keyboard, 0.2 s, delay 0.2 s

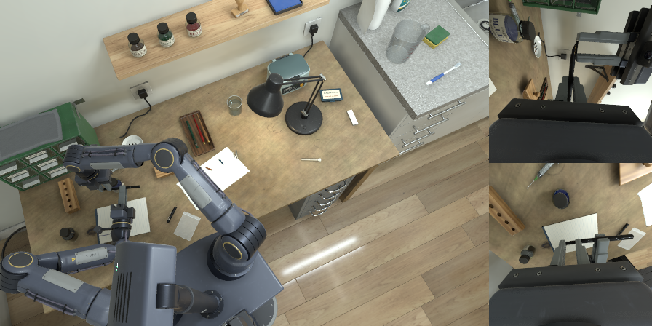R -542 1247 420, 4 99 -11, 100 -3 9, 19. L -478 1263 419, -8 0 100, -1 -100 0, 9. Base. Camera 1416, -2 92 38, 100 2 0

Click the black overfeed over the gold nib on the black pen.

R> a1 f1 w1 x2 L> x9
